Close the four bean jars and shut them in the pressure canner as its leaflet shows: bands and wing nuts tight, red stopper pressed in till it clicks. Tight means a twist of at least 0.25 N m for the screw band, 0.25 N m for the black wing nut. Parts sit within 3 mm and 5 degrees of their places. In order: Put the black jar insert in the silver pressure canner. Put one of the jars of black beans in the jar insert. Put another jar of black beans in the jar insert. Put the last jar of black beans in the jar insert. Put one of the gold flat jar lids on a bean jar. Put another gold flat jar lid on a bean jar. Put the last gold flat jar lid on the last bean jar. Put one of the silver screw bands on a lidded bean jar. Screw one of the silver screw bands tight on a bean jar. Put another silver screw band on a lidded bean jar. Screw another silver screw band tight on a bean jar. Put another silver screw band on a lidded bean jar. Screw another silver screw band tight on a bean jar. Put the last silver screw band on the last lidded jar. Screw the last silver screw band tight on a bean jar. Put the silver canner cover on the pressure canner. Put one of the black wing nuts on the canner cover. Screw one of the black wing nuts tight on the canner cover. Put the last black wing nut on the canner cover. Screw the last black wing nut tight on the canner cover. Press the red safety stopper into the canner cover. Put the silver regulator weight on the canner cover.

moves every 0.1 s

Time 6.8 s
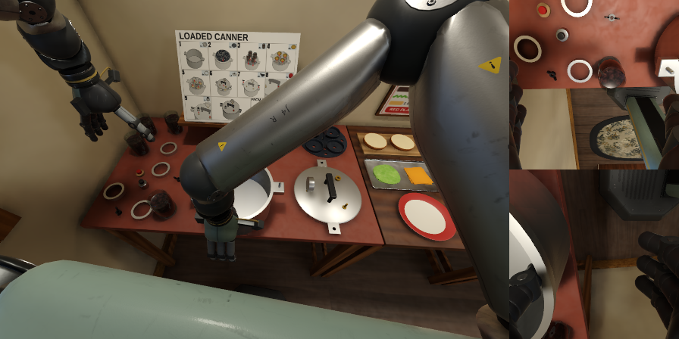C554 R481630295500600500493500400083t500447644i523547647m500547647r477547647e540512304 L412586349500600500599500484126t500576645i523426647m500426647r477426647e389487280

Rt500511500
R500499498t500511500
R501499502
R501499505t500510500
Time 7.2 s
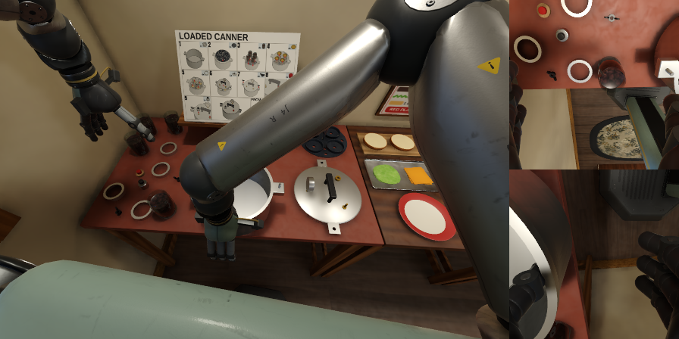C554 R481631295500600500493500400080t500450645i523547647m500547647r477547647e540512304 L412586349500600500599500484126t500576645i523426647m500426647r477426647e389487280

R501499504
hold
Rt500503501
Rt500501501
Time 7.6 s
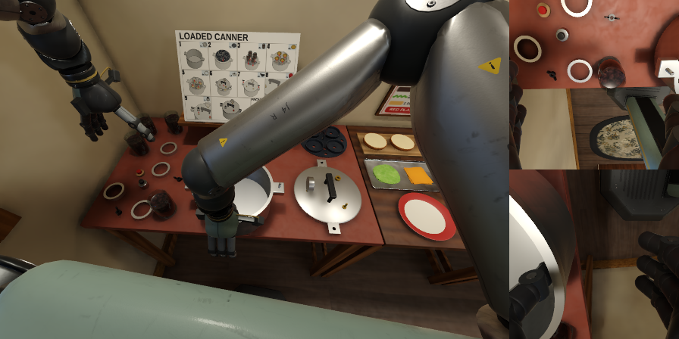C554 R482631297500600500493500400074t500456645i523547647m500547647r477547647e540512305 L412586349500600500599500484126t500576645i523426647m500426647r477426647e389487280

R500496499t500503500i500499500m500499500r500499500
R501481499500501500500t500501500i500495500m500495500r500495500
R503467500500504500500t500499500i500492500m500492500r500492500
R513468505500517500500i500489500m500489500r500489500
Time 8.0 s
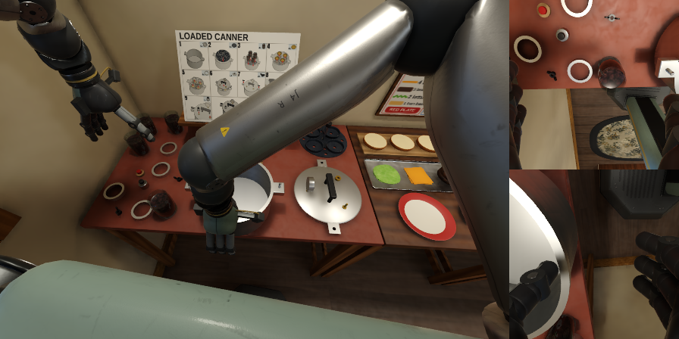C554 R482623297500600500491500400069t500457645i523544647m500544647r477544647e544508303 L412586349500600500599500484126t500576645i523426647m500426647r477426647e389487280

R523476512500531500500i500488500m500488500r500488500e529490499
R527486516500537500500i500488500m500488500r500488500e531496502
R527493517501538500500i500493500m500493500r500493500e529503504
R526495517500539500500t500508499i500498499m500498499r500498499e528505503
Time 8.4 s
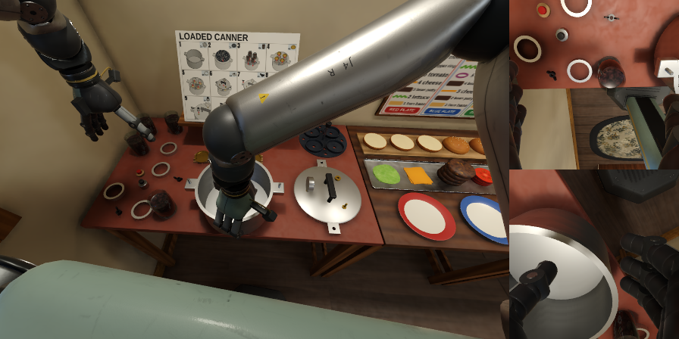C554 R491616303500600500449500414059t500456645i523532647m500532647r477532647e557506304 L412586350500600500599500484126t500576645i523426647m500426647r477426647e389487280

R526495516500539500500t500501500i500499500m500499500r500499500e528505502
R527495515501538500500t500504500i500496500m500496500r500496500e527505501
R527496515501538500500t500504500e527505500
R527495516500539500500t500508500i500496500m500496500r500496500e526505499
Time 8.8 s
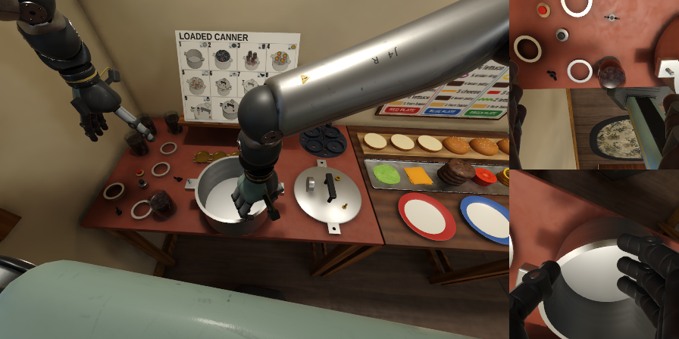C554 R504614312500600500406500465051t500460645i523528647m500528647r477528647e570508304 L412586349501600500599500484126t500576645i523426647m500426647r477426647e389487280

R526495516500537500500t500511500e524505498
R522496512500531500500t500504500i500498500m500498500r500498500e519504498
R516497508500523500500t500512497i500493498m500493498r500493498
R508498504500512500500t500502500i500499500m500499500r500499500
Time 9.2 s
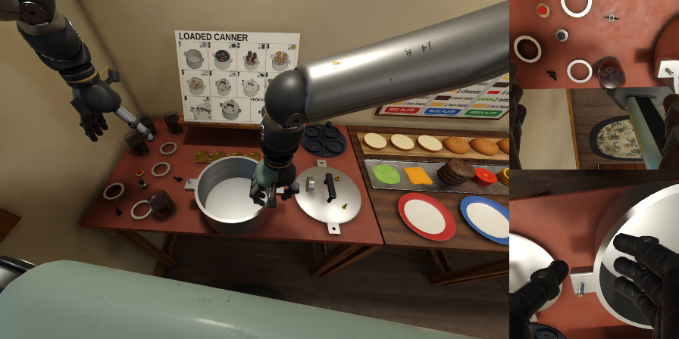C554 R512613317500600500400500508042t500467645i523526647m500526647r477526647e579509303 L412586349500600500599500484126t500576645i523426647m500426647r477426647e388487280

R503499501t500504500i500501500m500501500r500501500
Rt500505499i500499500m500499500r500499500
Rt500502500i500502500m500502500r500502500
hold
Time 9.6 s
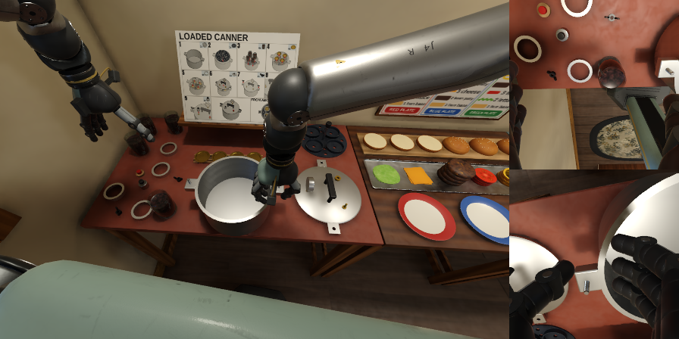C554 R514613318500600500401500515033t500473644i523524646m500524646r477524646e580510303 L412586349501600500599500484126t500576645i523426647m500426647r477426647e388487280

R501495499t500499501e499496500 L501494499e501496502
R501488498e499489500 L501487498e501489502
R501481498e499482500 L501480498e501482502
R501475498e499478500 L501475498e502478502
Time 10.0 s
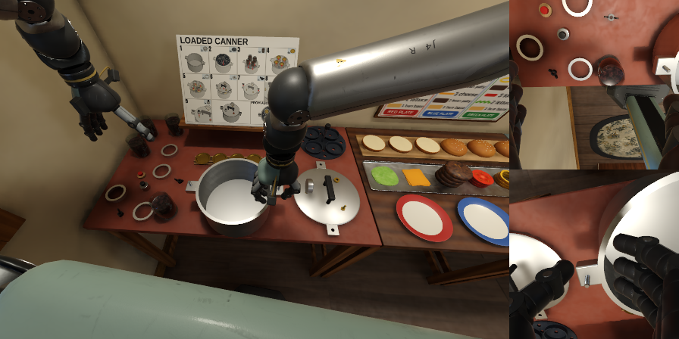C554 R514612318500600500401500514036t500472645i523526646m500526646r477526646e580509303 L412585349500600500599500484126t500576645i523426647m500426647r477426647e388487280

R501472499e500477499 L501472499e503476501
R501475499e499479500 L501475499e503478501
R501479499e499481501 L501479498e501480502
R500481499e498481501 L501480498e501481503
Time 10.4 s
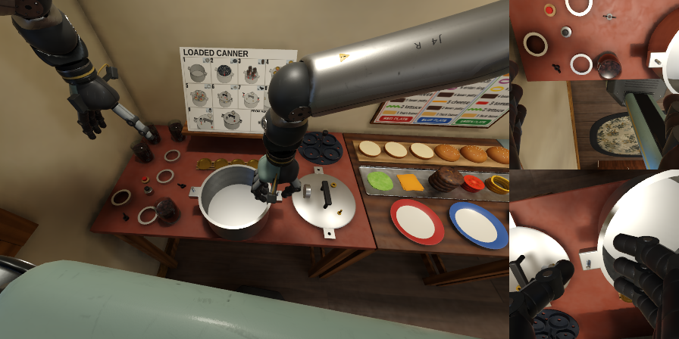C554 R514611318500600500401500514036t500472645i523526646m500526646r477526646e580508303 L412584349500600500599500484126t500576645i523426647m500426647r477426647e389487279

R500480498e498481501 L501479499e501481503
R501480498e499481501 L501479499e501481503
R501481498e499481501 L501480498e501480503
R501484499e498483502 L501484498e500481504
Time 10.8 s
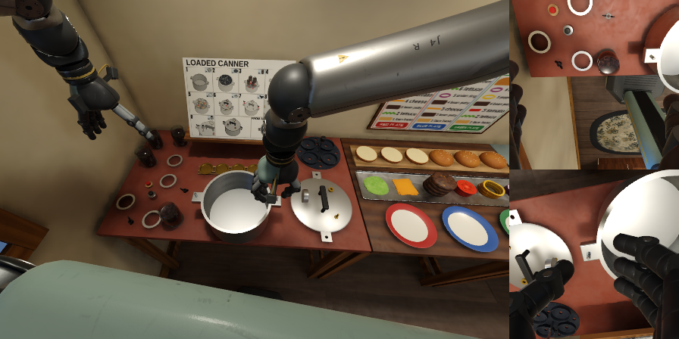C554 R513611318500600500401500514036t500472645i523526646m500526646r477526646e580508303 L412584349500600500599500484126t500576645i523426647m500426647r477426647e389487279

R501491499e498490502 L501491498e500489505
R501497499e499498501 L501497499
hold
hold
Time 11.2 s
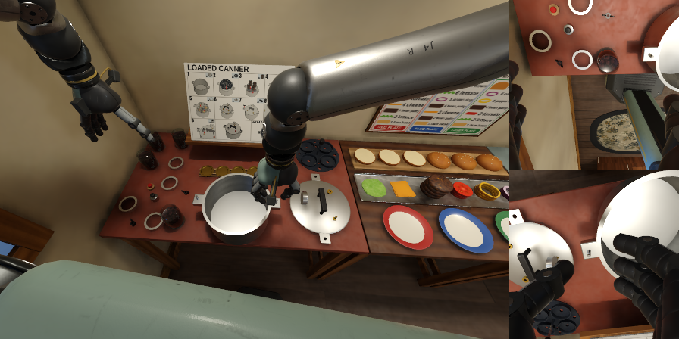C554 R513613318500600500401500514036t500472645i523526646m500526646r477526646e579509303 L412586349500600500599500484126t500576645i523426647m500426647r477426647e388488280

hold
hold
B503500501
B512501504
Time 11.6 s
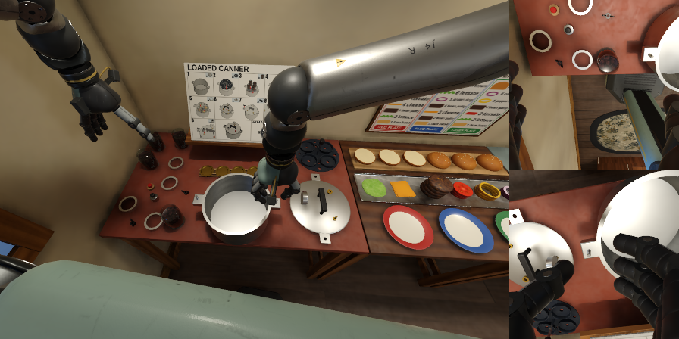C554 R513613318500600500401500514036t500472645i523526646m500526646r477526646e579509303 L412586349500600500599500484126t500576645i523426647m500426647r477426647e388487280

B523501507
B533502510
B541502512
B546503514
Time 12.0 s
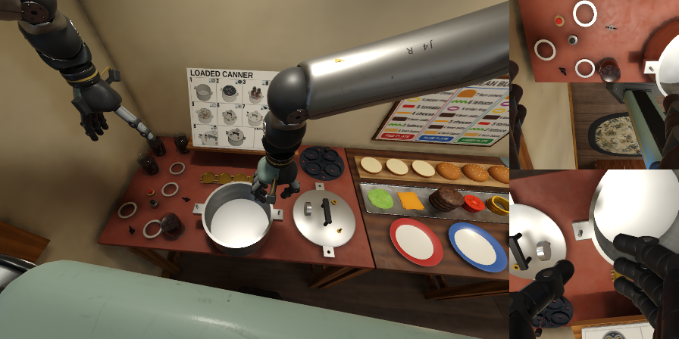C553 R513613319500600500401500514036t500472645i523526646m500526646r477526646e579509304 L412586350500600501599500484126t500576645i523426647m500426647r477426647e389488282

B546503514
B544502514
B540502513
B532502510
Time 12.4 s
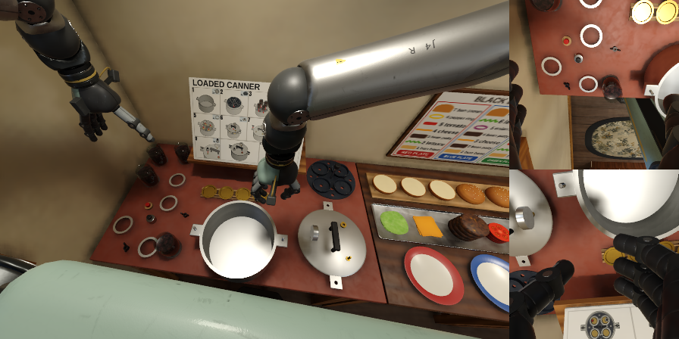C554 R513613318500600500401500514036t500472645i523526646m500526646r477526646e579509302 L412586349500600500599500484126t500576645i523426647m500426647r477426647e388487278

B523501507
B512500503
hold
hold
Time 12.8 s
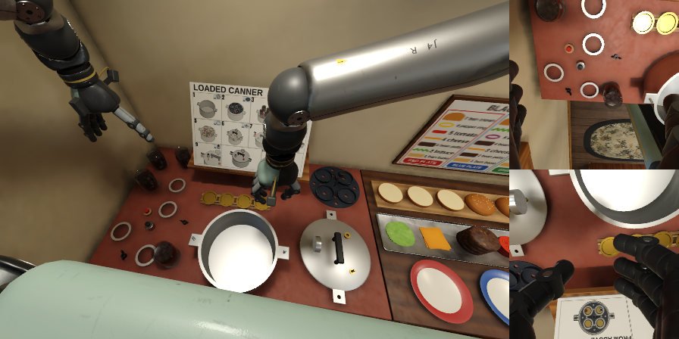C554 R513613317500600500401500514036t500472645i523526646m500526646r477526646e580509301 L412586348500600500599500484126t500576645i523426647m500426647r477426647e388487278

hold
hold
hold
hold
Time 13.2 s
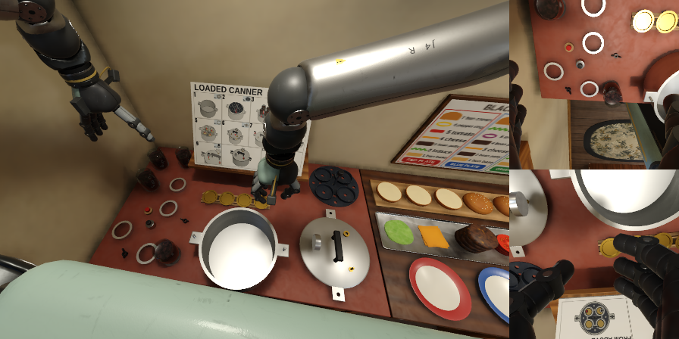C554 R513612318500600500401500514036t500472645i523526646m500526646r477526646e579509304 L412586350500600500599500484126t500576645i523426647m500426647r477426647e389487281

hold
hold
hold
R503500499
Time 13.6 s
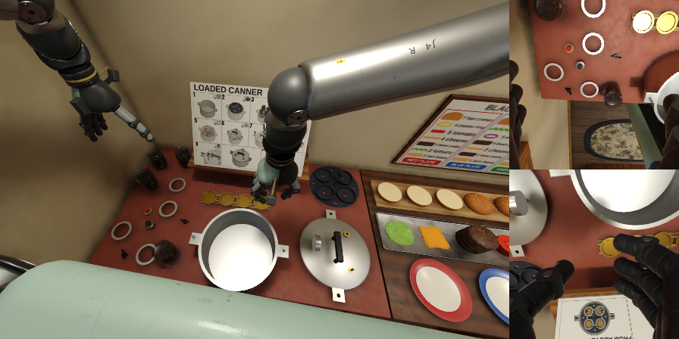C554 R513612318500600500401500514036t500472645i523526646m500526646r477526646e579509303 L412586349500600500599500484126t500576645i523426647m500426647r477426647e388487280

R515506508500500501500
R528513518
R539518526500500502500
R545520529501500503500
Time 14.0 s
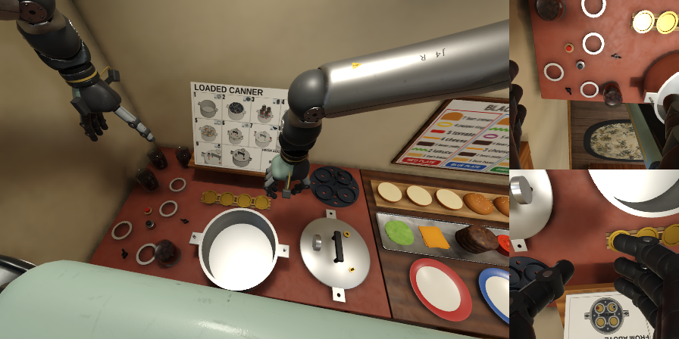C554 R524618326498600500401498514036t500472645i523526646m500526646r477526646e589513302 L412586349501600500599500484126t500576645i523426647m500426647r477426647e389487280

R546520529501500503500e531513492
R546521529501500502500e525513493
R546521530501500502500e522515494
R544520529501500502500e519516495
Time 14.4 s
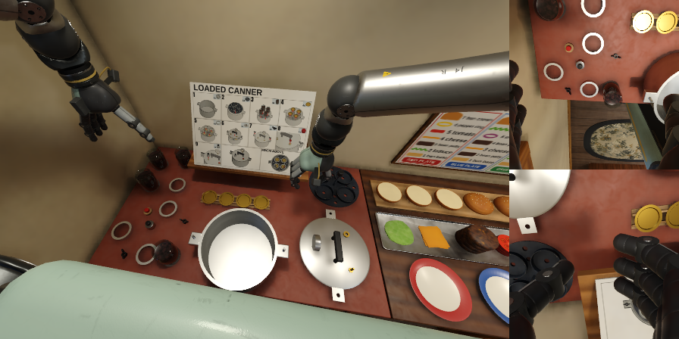C554 R544627339494600500401494514036t500472645i523526646m500526646r477526646e600519299 L411586349500600500599500484126t500576645i523426647m500426647r477426647e388487280

R540518526501500502500e514514496
R537516523501500502500
R534515521501500502500e511521499
R534515521501500502500e509522500
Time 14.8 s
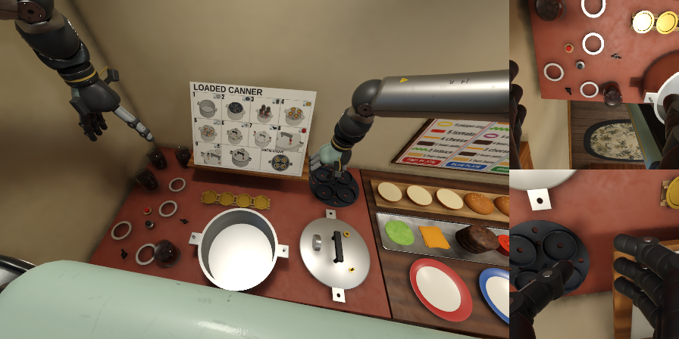C554 R561635350491600501401491514036t500472645i523526646m500526646r477526646e607526297 L411585349500600500599500484126t500576645i523426647m500426647r477426647e388487280

R537517524501501502500e504520502
R541518528501501502500e503525503
R544520529501500502500
R544521528501500502500
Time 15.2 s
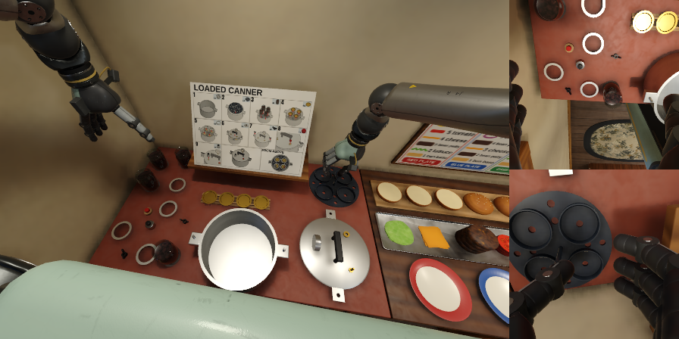C554 R578644362488599501402488514036t500472645i523526646m500526646r477526646e608536298 L411586349500600500599500484126t500576645i523426647m500426647r477426647e388487280

R537517524501500502500e489524509
R527512517e488521508
R515506508e492515506 L500499498
R504500502501500500500e496507503
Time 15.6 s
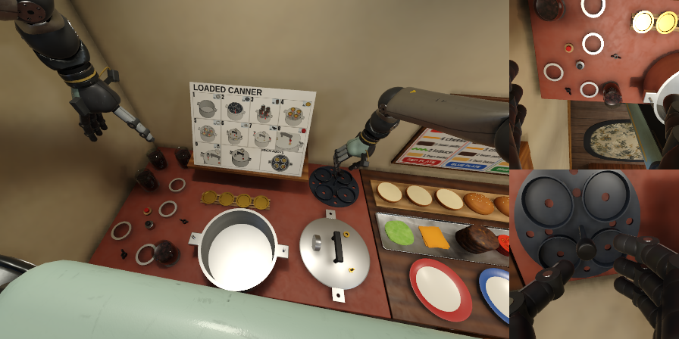C554 R591650370486599502402486514036t500472645i523526646m500526646r477526646e605544300 L411586349500600500599500484126t500576645i523426647m500426647r477426647e388487279

Re497501502
R500499498
hold
R500501499t500502500i500499500m500499500r500499500
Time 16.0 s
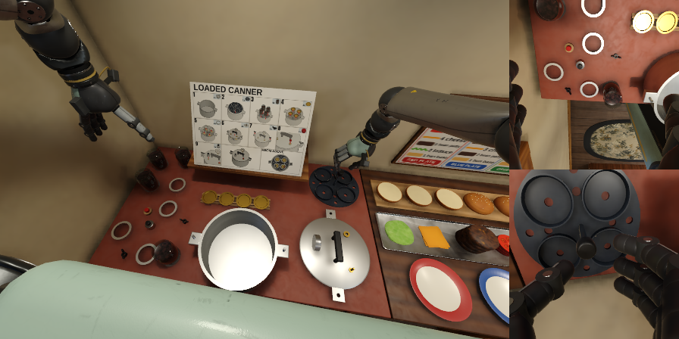C554 R591650371486599502402486514036t500472645i523526646m500526646r477526646e605544300 L411585349500600500599500484126t500576645i523426647m500426647r477426647e388487280

R501510499
R503520498t500505499
R502526498500501500500t500501500
R501526499t500503500i500497500m500497500r500497500
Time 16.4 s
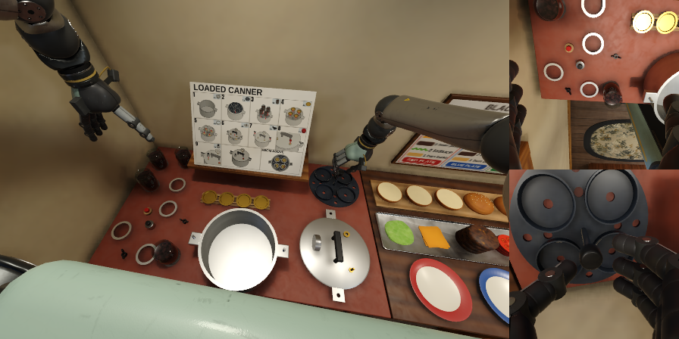C554 R591657371486599502402486515033t500475645i523525646m500525646r477525646e603549301 L411585349500600500599500484126t500576645i523426647m500426647r477426647e388487280

R500524499500500500500t500505499i500498500m500498500r500498500
R500519499t500501500i500500501m500500501r500500501
R500511498t500501500i500501500m500501500r500501500
Rt500505499i500497500m500497500r500497500
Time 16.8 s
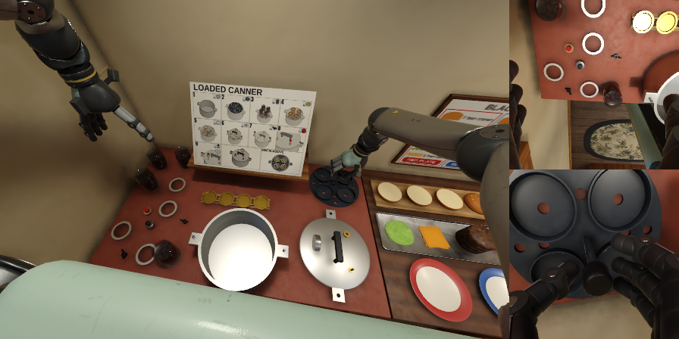C554 R591666371486599502402486515029t500477644i523524647m500524647r477524647e600556302 L411586349500600500599500484126t500576645i523426647m500426647r477426647e388487279

Rt500499500i500499500m500499500r500499500
Rt500502500i500499500m500499500r500499500
Rt500507501i500496501m500496501r500496501
Rt500508500i500491497m500491497r500491497
Rt500509499i500491497m500491497r500491497
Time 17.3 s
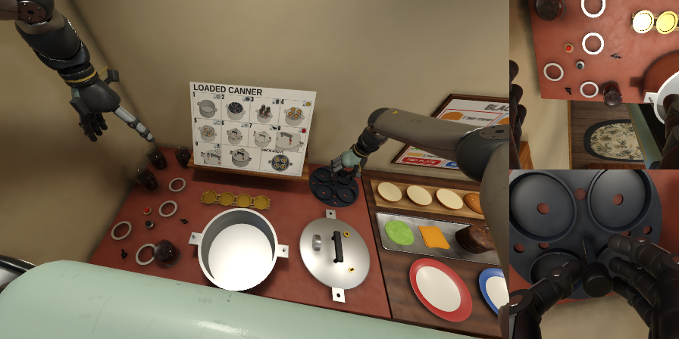C554 R591666371486599502402486515023t500481645i523521647m500521647r477521647e600556302 L411585349500600500599500484126t500576645i523426647m500426647r477426647e388487280

Rt500510498i500491497m500491497r500491497
Rt500510498i500491497m500491497r500491497
Rt500510498i500491496m500491496r500491496
Rt500510498i500491496m500491496r500491496
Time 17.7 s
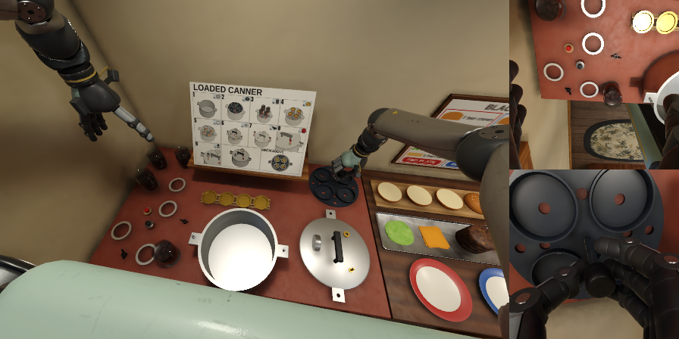C554 R591666371486599502402486515009t500488644i523508642m500515645r477508642e600556302 L411585349500600500599500484126t500576645i523426647m500426647r477426647e388487279

Rt500510498i500492496r500492496
Rt500511497i500492495r500492495
Rt500512495i500492495r500492495
Rt500514493i500492495r500492495
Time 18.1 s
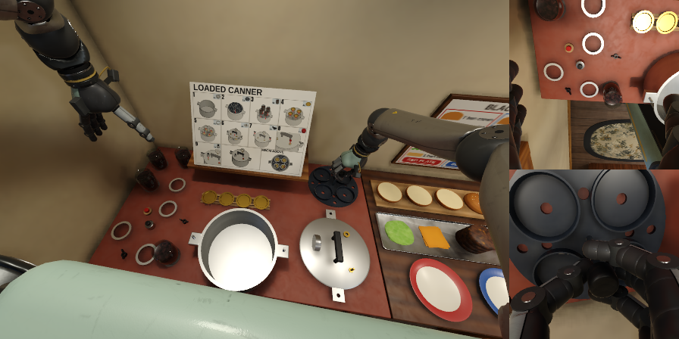C554 R591666371486599502402486515008t500492645i523499637m500517645r477499637e600556302 L411585349500600500599500484126t500576645i523426647m500426647r477426647e388487279

hold
hold
hold
hold
R501497498
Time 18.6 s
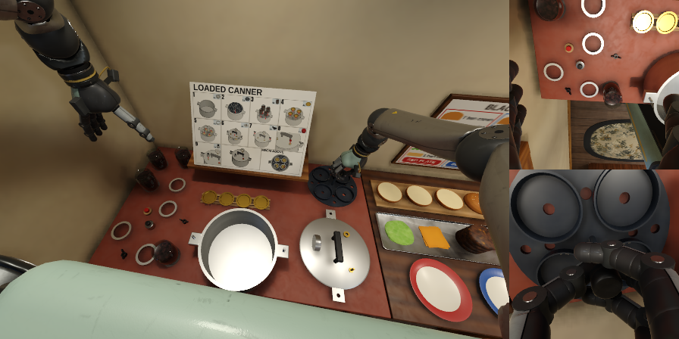C554 R591666371486599502402486515006t500494643i523494634m500518645r477494634e600556302 L411585349500600500599500484126t500576645i523426647m500426647r477426647e388487279

hold
hold
R500497498
hold
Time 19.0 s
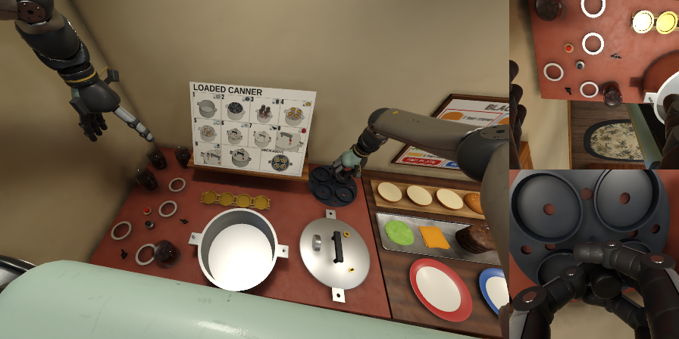C554 R592666371486599502402486515006t500494643i523494634m500518645r477494634e600556302 L411585349500600500599500484126t500576645i523426647m500426647r477426647e388487279

R500496498
R500490497
R500482494
R500478490
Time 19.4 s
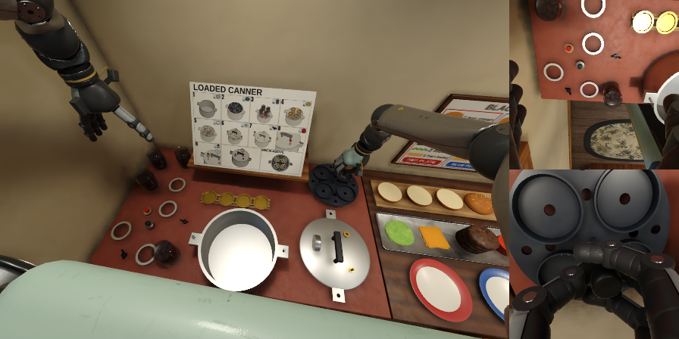C554 R591661369486599502402486515006t500494643i523494634m500518645r477494634e603553301 L411586349500600500599500484126t500576645i523426647m500426647r477426647e388487279

R500475485
R499471479
R498467475e523474484
R498464472
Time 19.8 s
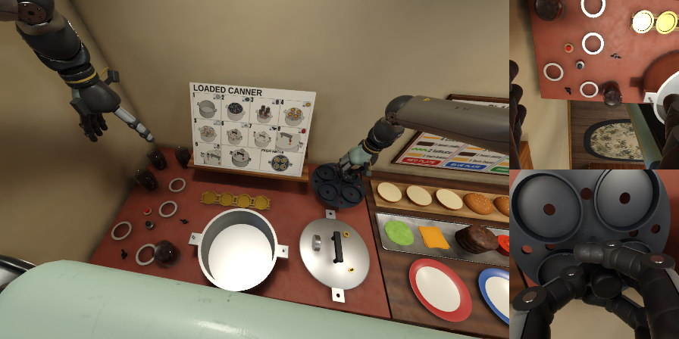C554 R590650361486599502402486515006t500494643i523494634m500518645r477494634e613544294 L411586349500600500599500484126t500576645i523426647m500426647r477426647e388488279

R497463470
R496464470
R495466472
R494469472
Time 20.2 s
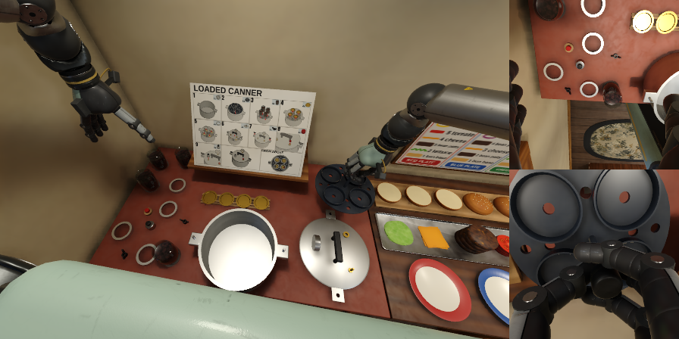C554 R588635348486599502402486515006t500494643i523494634m500518645r477494634e623535284 L411586349500600500599500484126t500576645i523426647m500426647r477426647e388488280

R493471471
R489475469
R484480469500500500500e508490485
R477486470e503493492
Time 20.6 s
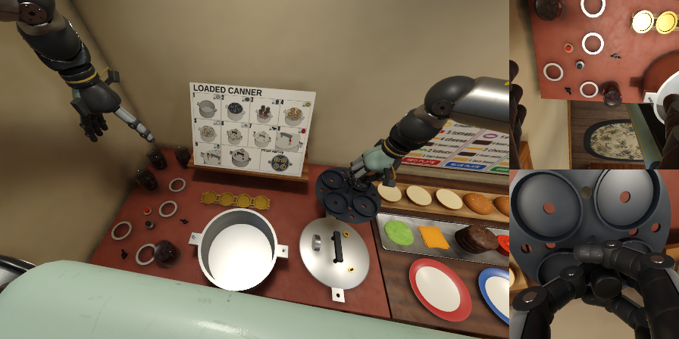C554 R582625336486599503402486515006t500494643i523494634m500518645r477494634e629529275 L411586349500600500599500484126t500576645i523426647m500426647r477426647e388487280

R471491473499501500500e499495499
R468494477
R467496478
R466497479
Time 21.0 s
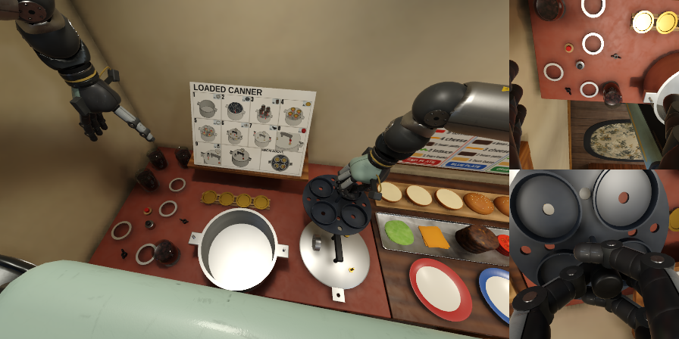C554 R568623326486599502402486516006t500495643i523494634m500518645r477494634e629528275 L411586349500600500599500484126t500576645i523426647m500426647r477426647e388487280

R465498479
R462498478
R459497478e482496520
R458497478e479495522
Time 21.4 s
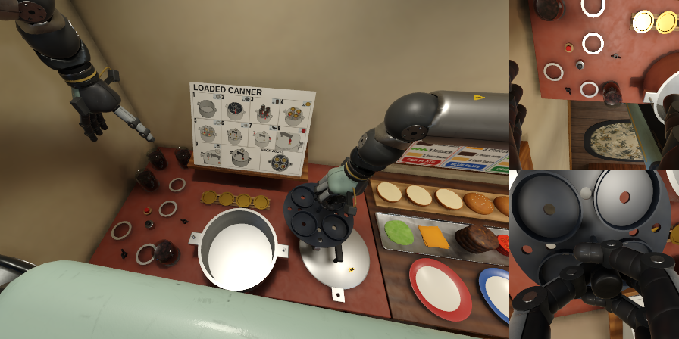C554 R551623317487599502402486516006t500495643i523494634m500518645r477494634e623527282 L411586349500600500599500484126t500576645i523426647m500426647r477426647e388487280

R457498478e475496524
R457499478
R458498479
R458498479
